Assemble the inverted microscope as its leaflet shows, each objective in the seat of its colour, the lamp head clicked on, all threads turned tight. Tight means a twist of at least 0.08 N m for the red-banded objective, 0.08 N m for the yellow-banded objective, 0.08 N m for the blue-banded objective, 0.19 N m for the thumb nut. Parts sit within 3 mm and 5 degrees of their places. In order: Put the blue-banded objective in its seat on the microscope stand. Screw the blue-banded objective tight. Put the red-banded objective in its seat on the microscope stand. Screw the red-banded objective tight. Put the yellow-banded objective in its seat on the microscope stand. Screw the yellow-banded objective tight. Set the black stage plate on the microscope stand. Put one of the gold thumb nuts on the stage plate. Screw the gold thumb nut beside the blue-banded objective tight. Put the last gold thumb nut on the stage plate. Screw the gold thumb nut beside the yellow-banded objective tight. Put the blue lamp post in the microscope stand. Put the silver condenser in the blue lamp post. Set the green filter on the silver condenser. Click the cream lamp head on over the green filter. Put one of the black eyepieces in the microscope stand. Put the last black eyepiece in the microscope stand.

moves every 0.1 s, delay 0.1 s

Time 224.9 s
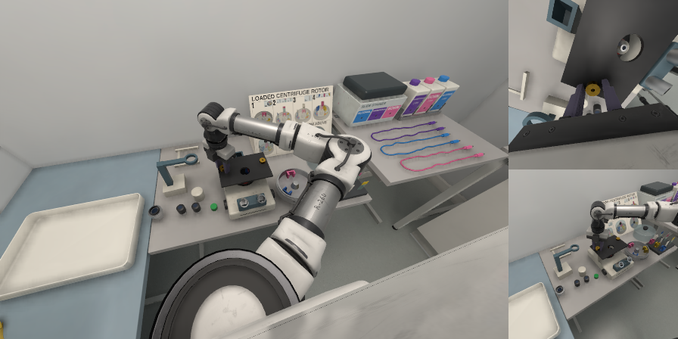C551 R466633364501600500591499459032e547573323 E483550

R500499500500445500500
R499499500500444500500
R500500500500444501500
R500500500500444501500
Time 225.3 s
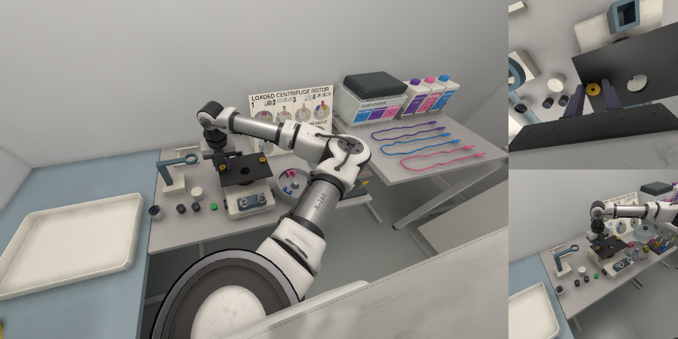C551 R466632364501600500595499530032e546573323 E483550

R500500500500444500500
R500500500500444500500
R500500500500445500500
R500500500500445500500
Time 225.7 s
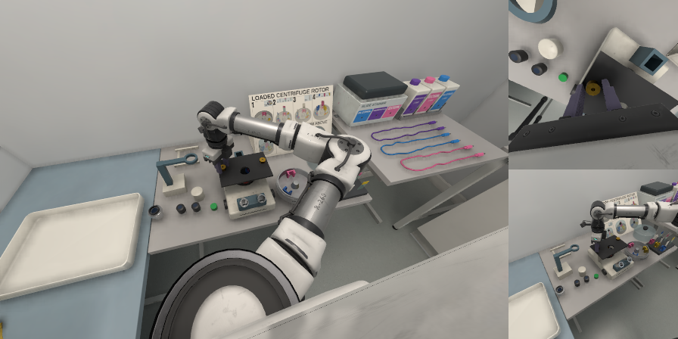C551 R466632364501600500533500594032e547574323 E483550

R500500500500444500500
R500500500500444500500
R500500500500444501500
R500500500500444501500
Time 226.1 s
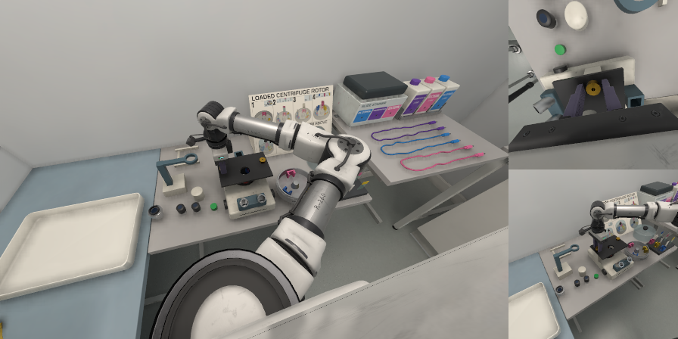C551 R466632364501600500462501592032e546573323 E483550

R500500500500445500500
R500499500500444500500e501504500
R500499500500444500500
R500500500500445500500
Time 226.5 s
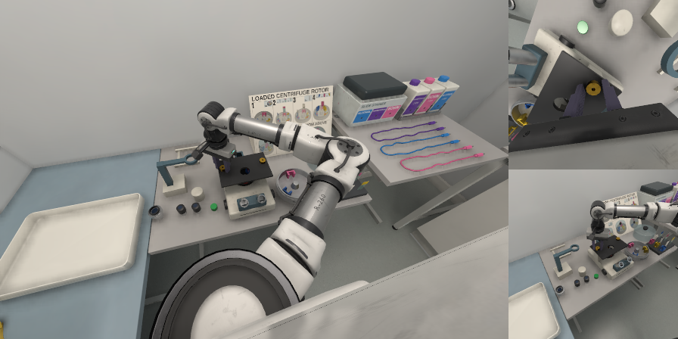C551 R466633364500600500403500524032e547576323 E483550

R500501500500444500500
R500500500500444500500
R500500500500444500500
R500500500500445500500
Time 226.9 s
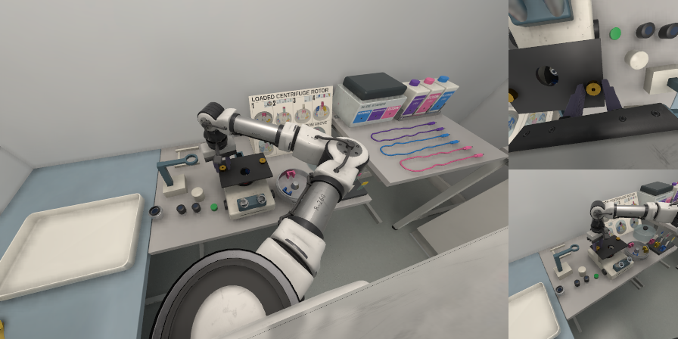C551 R466633364501600499412500453032e546575323 E483550

R500500500500459500500
R500500500500481500500
hold
hold
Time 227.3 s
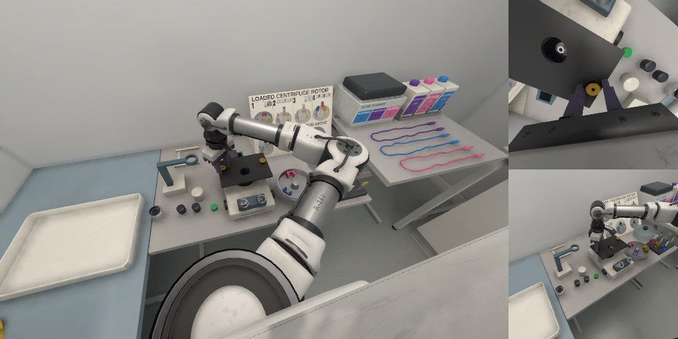C551 R466633364501600499443500417032e546575323 E483550

R500500500500500500468
hold
hold
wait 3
R500500500500506500500
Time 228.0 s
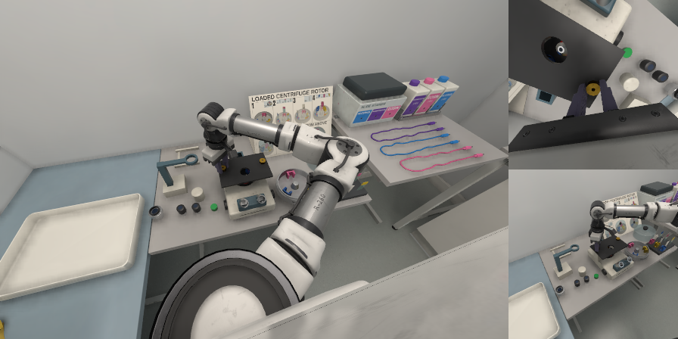C551 R466633364501600499443500418024e546575323 E483550

R500500500500526500500e500503500
R500500500500545500500
R500500500500554500500
R500500500500555500500
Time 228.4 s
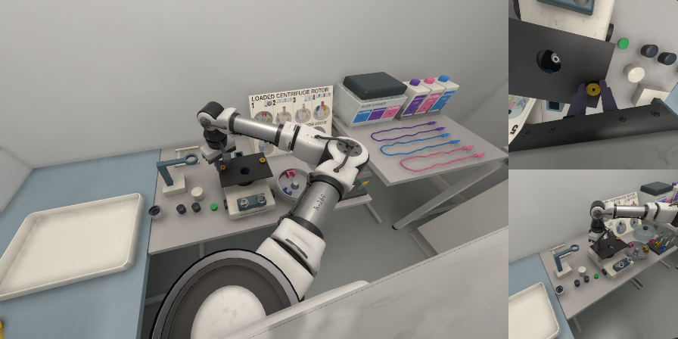C551 R466633364501600499418500443024e546575323 E483550

R500500500500556500500e500502500
R500500500500556500500
R500500500500556500500
R501500500500556500500
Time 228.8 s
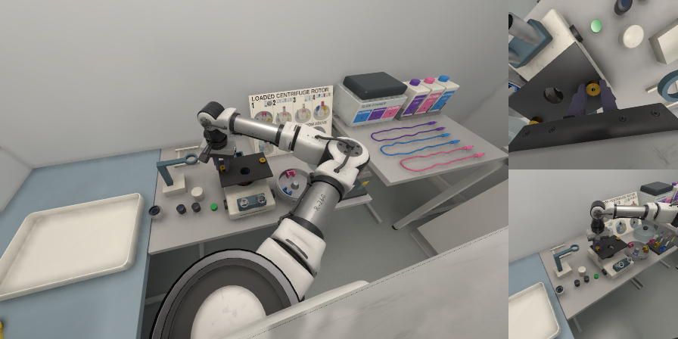C551 R466633364500600500402500522024e547575323 E483550

R501500500500556499500
R501500500500556499500e499502501
R501500500500556500500
R501500500500556500500
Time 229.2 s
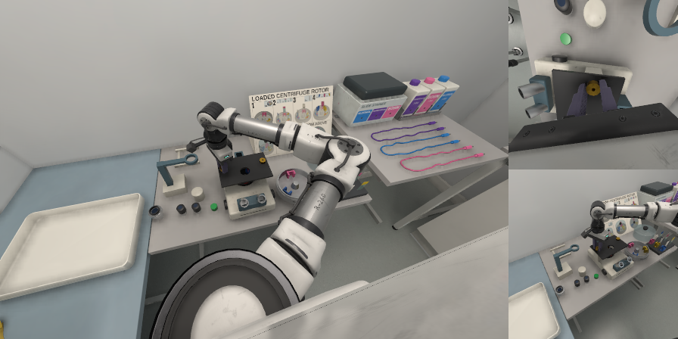C551 R466633364500600500460500592024e547576323 E483550

R501500500499556500500
R501500500499555500500
R501500500500555499500
R501500500499556499500
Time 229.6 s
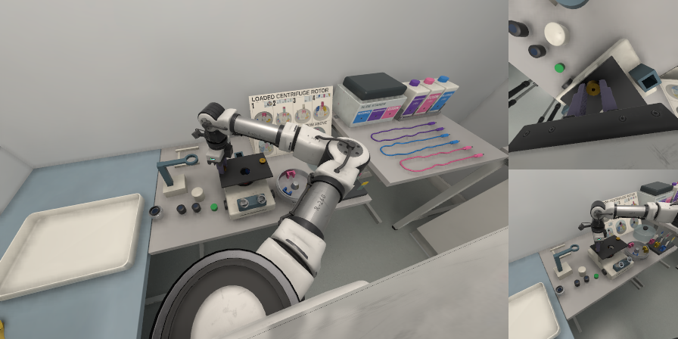C551 R466633364500600500540500592024e547575323 E483550

R501500500499556500500e500502500
R501500500500556500500
R501500500500556499500
R501500500499556500500
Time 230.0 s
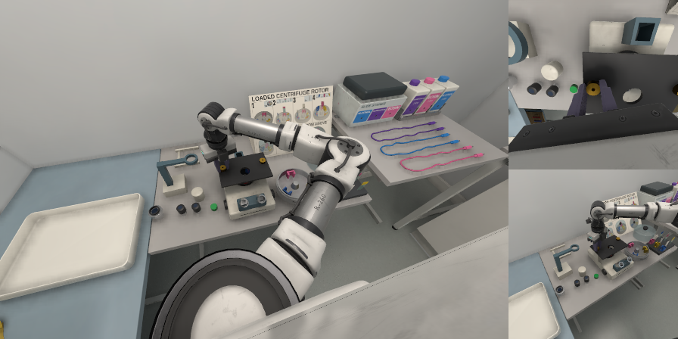C551 R466633364500600500591500541024e547574323 E483550

R501500500499556500500e500501500
R501500500500556499500
R500500500500556499500
R500500500500556500500
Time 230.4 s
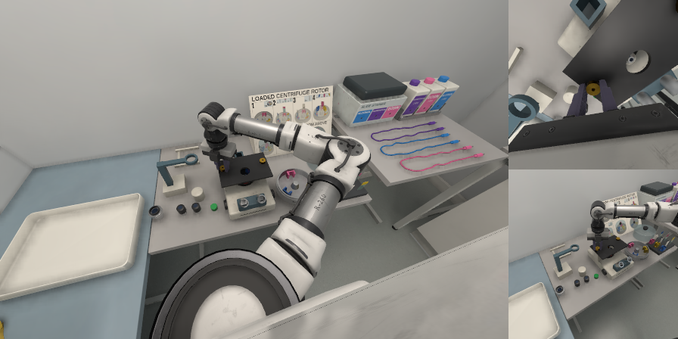C551 R466633364500600500587500451024e547574323 E483550

R500500500499556500500e500500500
R500500500499556500500
R500500500500556500500
R500500500500550499500e499501501
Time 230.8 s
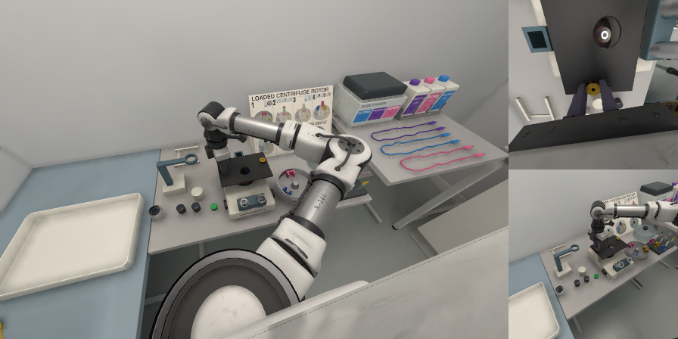C551 R466633364500600500522500402024e547572322 E483550

R500500500499530500500
R500500500500511500500
hold
hold
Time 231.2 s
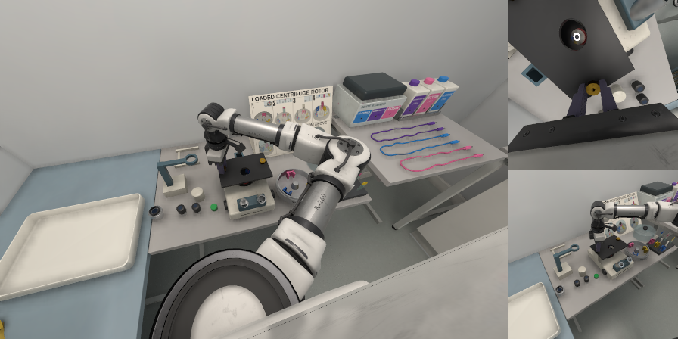C551 R466634364500600500485500401024e547574323 E483550

R500500500500499500510
R500500500500499500509
hold
hold
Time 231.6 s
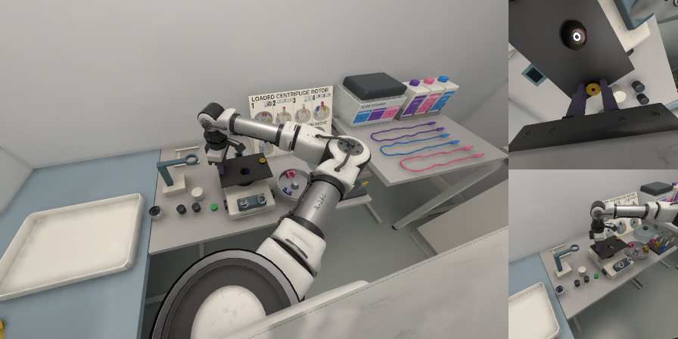C551 R466634364500600500485500401033e547574323 E483550

R500500500500495500500
R500500500500477500500
R500500500500458500500
R500500500500449500500
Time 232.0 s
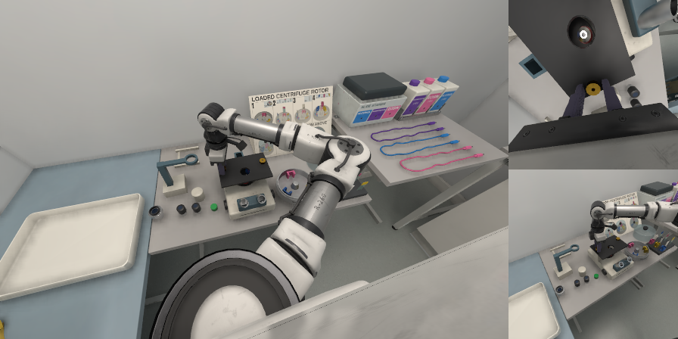C551 R466634364500600500508500400033e547574323 E483550

R500500500500448500500
R500500500500448500500
R500500500500448500500
R500500500500448500500
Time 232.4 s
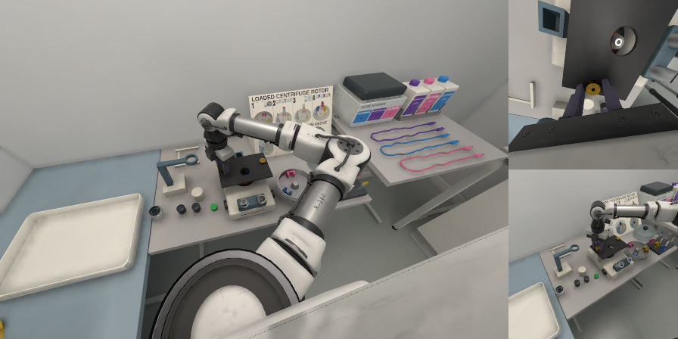C551 R466633364501600500582499442033e547574323 E483550

R500500500500448500500e500503500
R500500500500448500500
R500499500500448501500
R500499500500448501500
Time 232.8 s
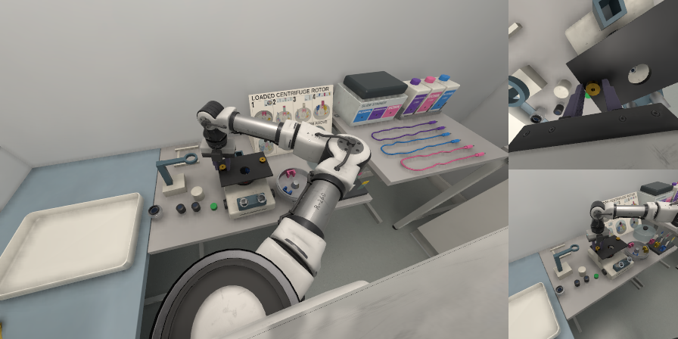C551 R466632364501600500599500516033e547573323 E483550

R500501500500448500500
R500501500500448500500
R500500500500448500500
R500500500500448501500
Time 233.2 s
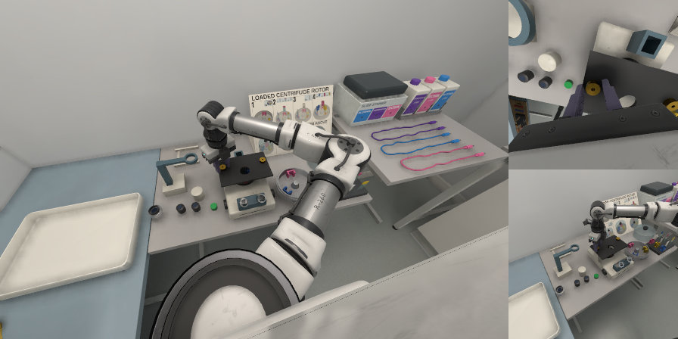C551 R466632364501600499566500575033e546573323 E483550

R500500500500448501500
R500500500501448500500
R500500500501448500500
R500500500500448500500
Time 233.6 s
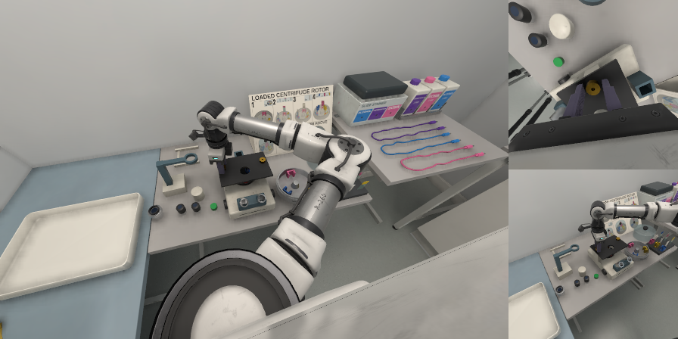C551 R466632364501600500485500599033e547573323 E483550

R500500500500448500500
R500500500500448500500
R500500500500448500500
R500500500500448500500
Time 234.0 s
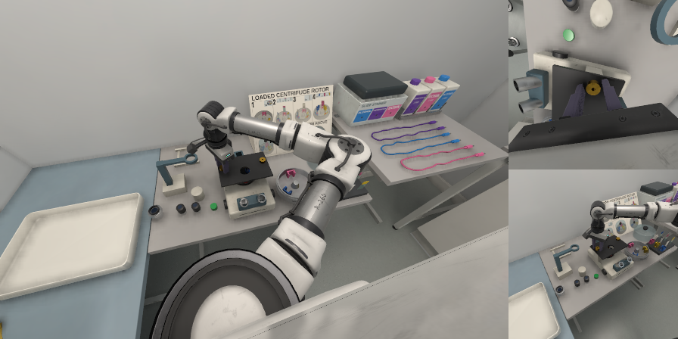C551 R466632364501600500426500568033e547573323 E483550

R500500500500448500500
R500500500500448500500
R500500500500448500500
R500500500500448500500
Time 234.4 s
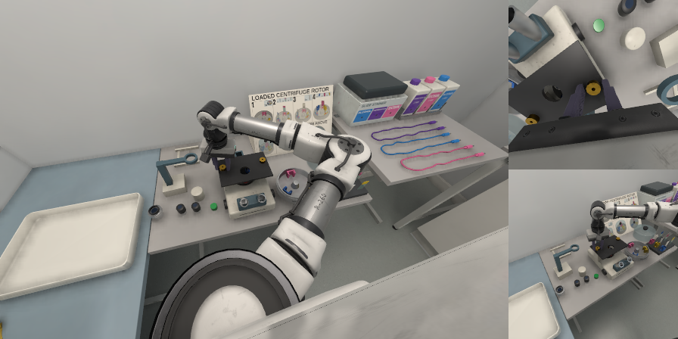C551 R466632364501600500400501496033e547573323 E483550

R500500500500448500500e501505500
R500500500500448500500
R500500500500452500500
R500501500500471500500
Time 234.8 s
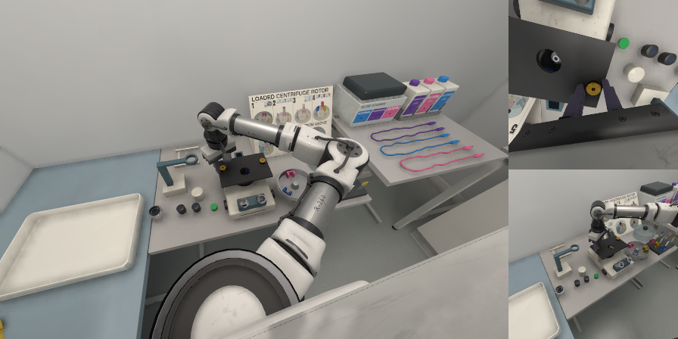C551 R466633364500600500431500428033e547576323 E483550

R500500500
hold
hold
R500500500500500500467
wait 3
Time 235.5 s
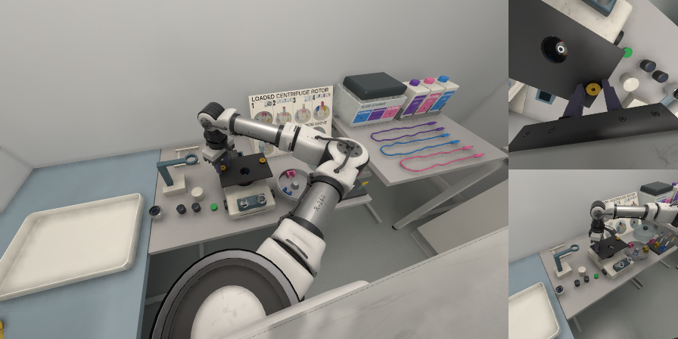C551 R466633364500600500444500417033e547576323 E483550

hold
hold
hold
hold
R500500500500505500500
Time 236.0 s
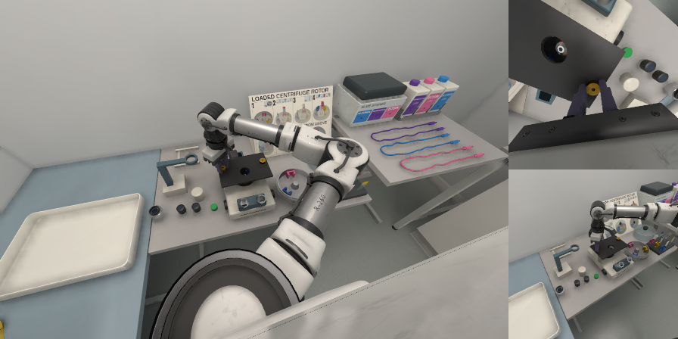C551 R466633364500600500444500417023e547576323 E483550

R500500500500524500500
R500500500500542500500
R500500500500550500500
R500500500500552500500e500501500
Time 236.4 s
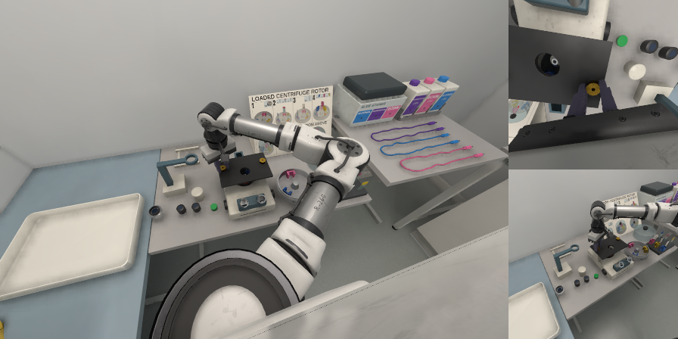C551 R466633364500600500415500448023e547575323 E483550

R500500500500552500500
R500500500499552500500
R500500500499552500500
R501500500500552500500e500502500
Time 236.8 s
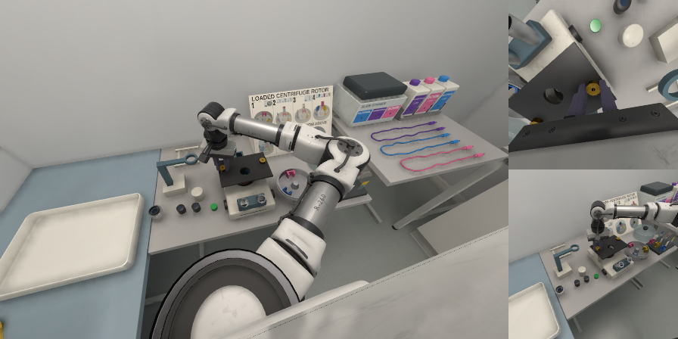C551 R466633364500600499405500532023e547575323 E483550

R501500500500552499500
R501500500500553499500
R500500500500553500500
R500500500500552500500
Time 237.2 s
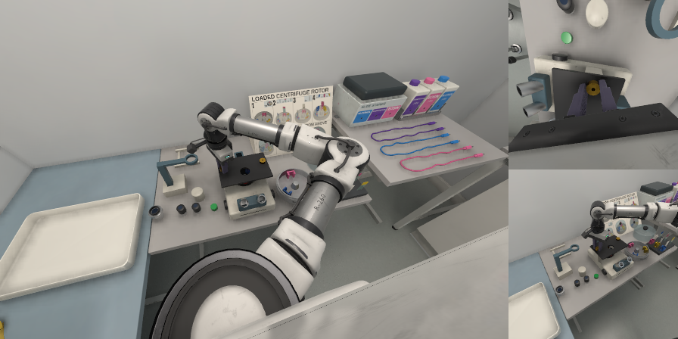C551 R466633364500600500456500590023e547575323 E483550

R501500500500552500500e500502500
R501500500500552500500
R500500500500552500500
R500500500499552500500
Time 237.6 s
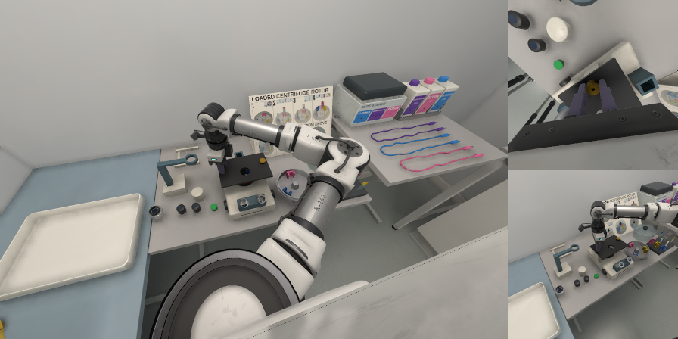C551 R466634364500600500522500598022e547575323 E483550

R500500500499552500500
R500500500500552500500
R500500500500552500500e500502500
R500500500500552500500
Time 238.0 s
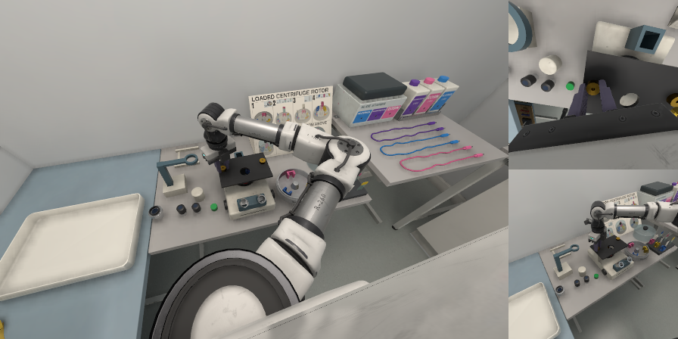C551 R466633364500600500589500546022e547575323 E483550

R500500500500552500500
R500500500499552500500
R500500500499553500500
R501500500500553500500e500502500
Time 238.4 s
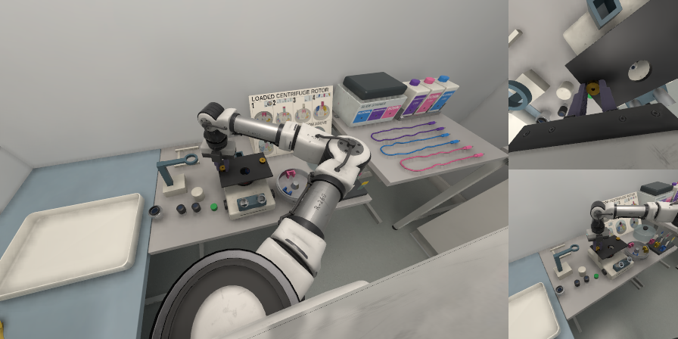C551 R466633364500600500598500480022e547574323 E483550

R501500500500552499500
R501500500500552499500
R501500500499552500500
R501500500499552500500
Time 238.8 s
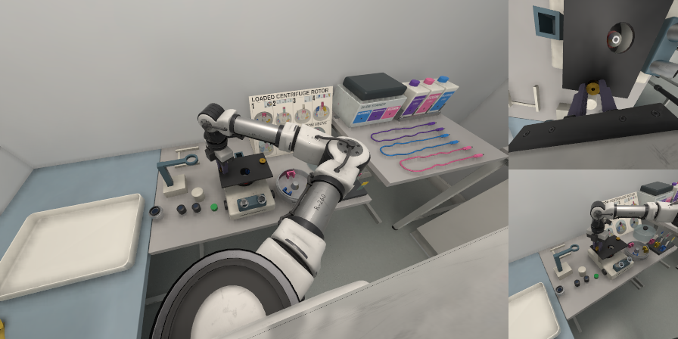C551 R466634364500600500555500417022e547575323 E483550

R501500500499552499500
R501500500499547499500e499501501
R501500500500529500500
hold
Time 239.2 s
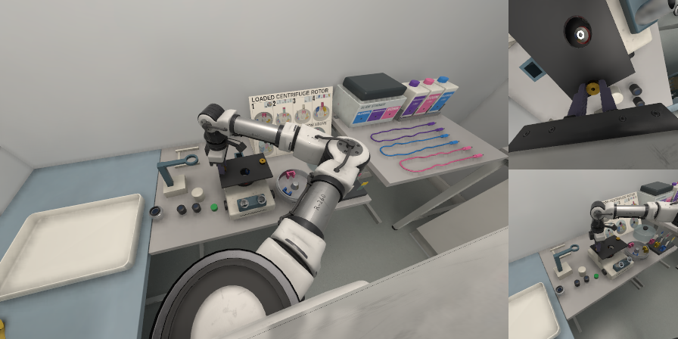C551 R466635364500600500488500401022e547575323 E483550

hold
R501500500499500499510
hold
R501500500500499500500
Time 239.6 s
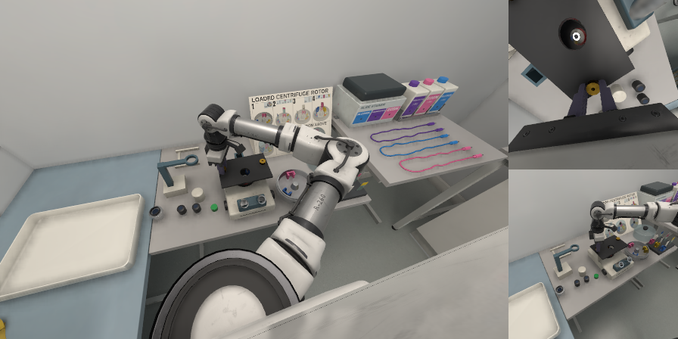C551 R466635364501600500484500401029e547575323 E483550

hold
hold
R499500500500486500500
R499500500500466500500
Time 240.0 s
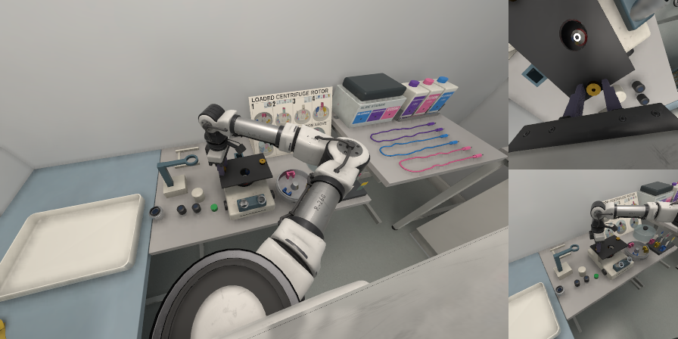C551 R466635364500600500487500401032e547575323 E483550

R500500500500453500500
R500500500500448500500
R500500500500448500500
R500500500500448500500
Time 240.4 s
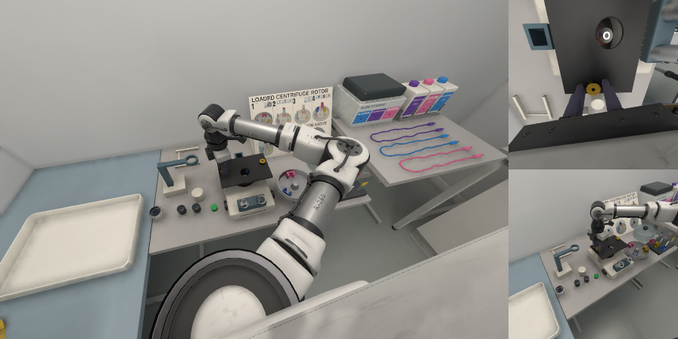C551 R466635364500600500562499421032e547575323 E483550

R500500500500448500500
R500500500500448500500
R500500500500448500500e502502499
R501500500500448500500
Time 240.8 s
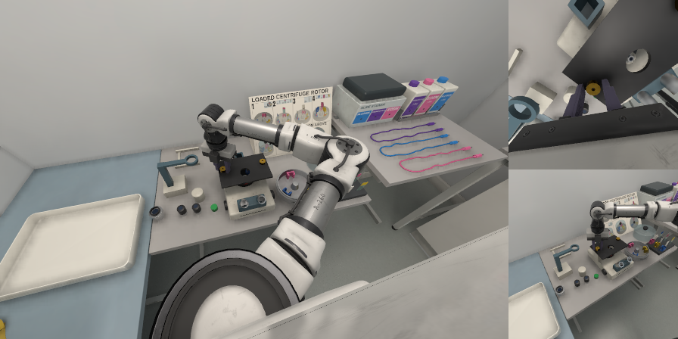C551 R466635364501600499597499478032e546574323 E483550

R500500500500448501500
R500500500500448501500
R500500500501448500500
R500500500501448500500
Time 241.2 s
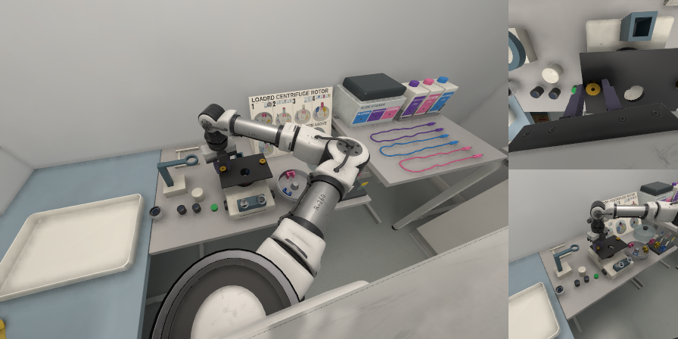C551 R466635364500600500585500552032e547575323 E483550

R500500500500448500500
R500500500500448500500e500504501
R500500500500448500500
R500500500500448500500
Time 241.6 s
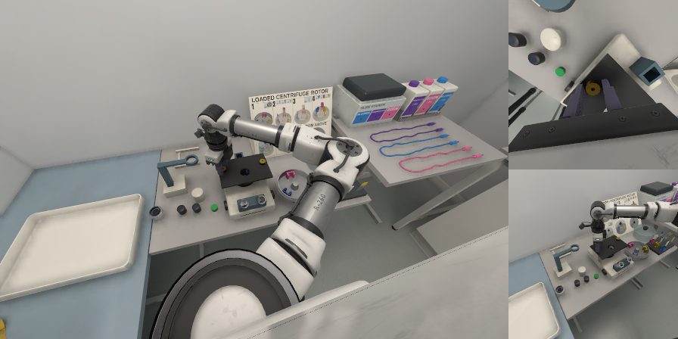C551 R466635364501600500524500597032e547575323 E483550

R500500500500448500500
R500500500500448500500
R500500500500448500500
R500500500500448500500
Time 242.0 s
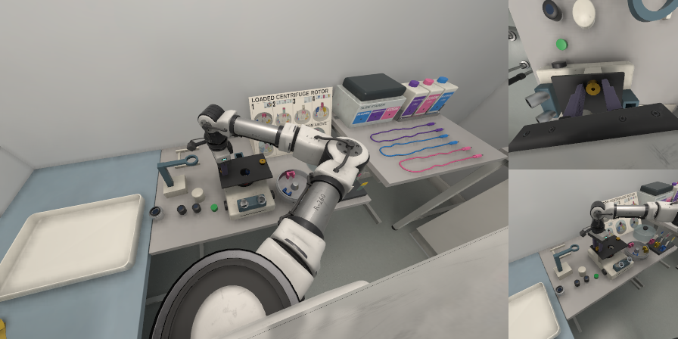C551 R466635364501600500449500586032e547575323 E483550

R500500500500448500500
R500500500500448500500
R500500500500448500500e501505500
R500500500500448500500
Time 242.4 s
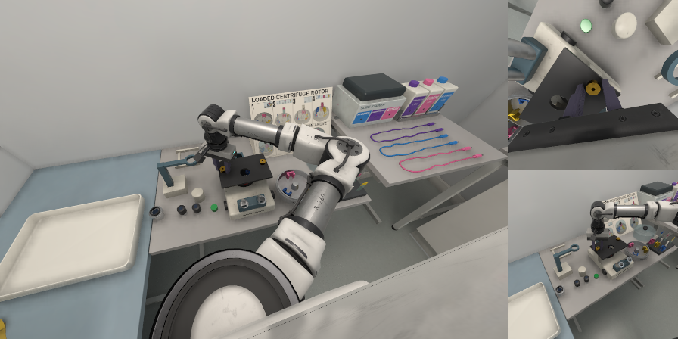C551 R466635364501600500401501516032e547575323 E483550

R500500500500448500500
R500500500500448500500
R500500500500448500500
R500500500500448500500
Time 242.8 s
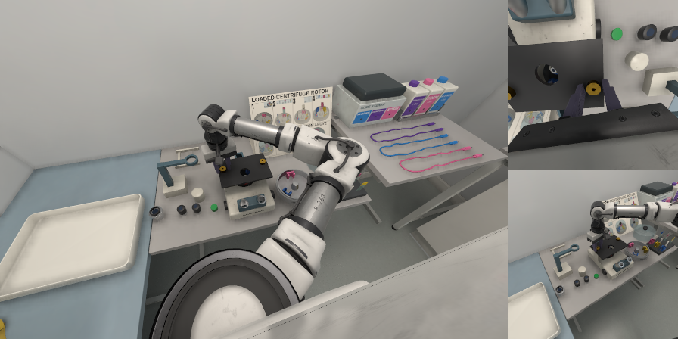C551 R466635364500600500418500442032e547575323 E483550

R500500500500461500500
R500500500500482500500
hold
hold
